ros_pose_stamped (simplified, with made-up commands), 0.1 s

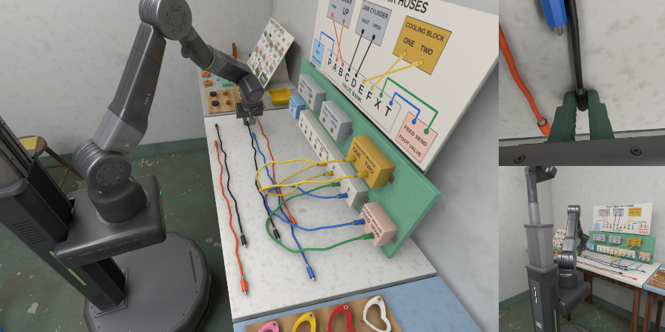R 587 281 817, 6 43 -90, -99 13 -1, 12. Base. Camera 278 -635 1439, 24 70 -68, 94 -33 0
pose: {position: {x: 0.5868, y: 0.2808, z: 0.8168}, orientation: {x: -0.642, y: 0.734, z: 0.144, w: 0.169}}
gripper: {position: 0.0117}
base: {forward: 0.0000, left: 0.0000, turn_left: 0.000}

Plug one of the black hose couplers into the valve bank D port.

pose: {position: {x: 0.5902, y: 0.2783, z: 0.8268}, orientation: {x: -0.637, y: 0.740, z: 0.140, w: 0.166}}
gripper: {position: 0.0001}
base: {forward: 0.0002, left: -0.0001, turn_left: 0.000}
